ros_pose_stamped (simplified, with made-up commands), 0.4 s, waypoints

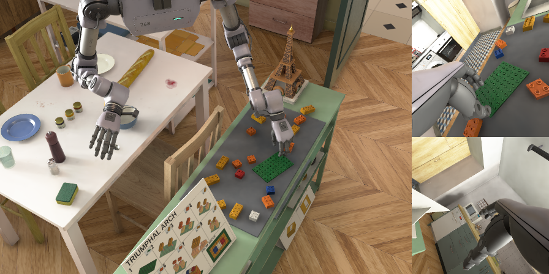R 453 -291 1193, 54 -45 -71, 79 -1 61, 96, tips 15 -12 123, 26 105 124, 5 106 125, -16 106 122, -40 102 103. L 328 405 863, 0 0 -100, -99 -13 0, 48, tips 15 -15 124, 23 -78 125, 5 -78 125, -11 -40 66, -27 -38 59. Base. Camera 1556 -209 2356, -67 16 -72, 26 97 -3
right_pose: {position: {x: 0.4535, y: -0.2911, z: 1.1932}, orientation: {x: 0.707, y: 0.597, z: 0.066, w: 0.374}}
right_gripper: {position: 0.0960}
right_thumb: {thumb_x: 0.0150, thumb_y: -0.0120, thumb_z: 0.1231}
right_index: {index_x: 0.0259, index_y: 0.1054, index_z: 0.1244}
right_middle: {middle_x: 0.0050, middle_y: 0.1063, middle_z: 0.1253}
right_ring: {ring_x: -0.0161, ring_y: 0.1062, ring_z: 0.1217}
right_little: {little_x: -0.0397, little_y: 0.1020, little_z: 0.1032}
left_pose: {position: {x: 0.3285, y: 0.4049, z: 0.8635}, orientation: {x: -0.751, y: 0.660, z: -0.001, w: 0.002}}
left_gripper: {position: 0.0479}
left_thumb: {thumb_x: 0.0147, thumb_y: -0.0154, thumb_z: 0.1243}
left_index: {index_x: 0.0233, index_y: -0.0781, index_z: 0.1253}
left_middle: {middle_x: 0.0050, middle_y: -0.0784, middle_z: 0.1250}
left_ring: {ring_x: -0.0113, ring_y: -0.0402, ring_z: 0.0661}
left_little: {little_x: -0.0270, little_y: -0.0376, little_z: 0.0595}
base: {forward: 0.0000, left: 0.0000, turn_left: 0.000}

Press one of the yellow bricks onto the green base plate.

right_pose: {position: {x: 0.4535, y: -0.2910, z: 1.1933}, orientation: {x: 0.707, y: 0.597, z: 0.066, w: 0.374}}
left_pose: {position: {x: 0.3213, y: 0.3616, z: 0.8546}, orientation: {x: -0.586, y: 0.810, z: 0.000, w: 0.000}}
left_gripper: {position: 0.0478}
left_thumb: {thumb_x: 0.0144, thumb_y: -0.0150, thumb_z: 0.1243}
left_index: {index_x: 0.0236, index_y: -0.0786, index_z: 0.1254}
left_middle: {middle_x: 0.0050, middle_y: -0.0788, middle_z: 0.1252}
left_ring: {ring_x: -0.0113, ring_y: -0.0405, ring_z: 0.0664}
left_little: {little_x: -0.0270, little_y: -0.0379, little_z: 0.0598}
base: {forward: 0.0000, left: -0.0001, turn_left: 0.000}
